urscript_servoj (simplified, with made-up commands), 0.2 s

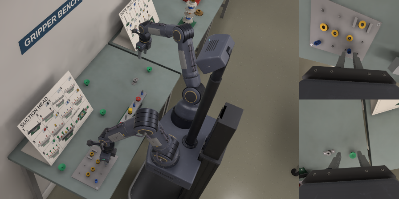R joints 3 30 -27 82 -6 62 -14, 482 -421 132, 0 -1 -100, -16 -99 1, 52. L joints 2 14 -19 128 -26 34 15, 319 313 54, 0 0 -100, 24 -97 0, 24. Torso joints 540. Base. Camera -67 1016 1571, 19 -60 -77, -90 -43 12
right: servoj([0.0535, 0.5189, -0.4645, 1.4356, -0.1104, 1.0805, -0.2411])
right: rq_move(134)
left: servoj([0.0397, 0.2519, -0.3259, 2.2377, -0.4540, 0.5894, 0.2621])
left: rq_move(200)
set_torso([0.540])
set_base([0.000, 0.000, 0.0000])

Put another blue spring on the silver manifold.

left: servoj([0.0496, 0.2880, -0.3295, 2.2378, -0.4563, 0.5510, 0.2639])
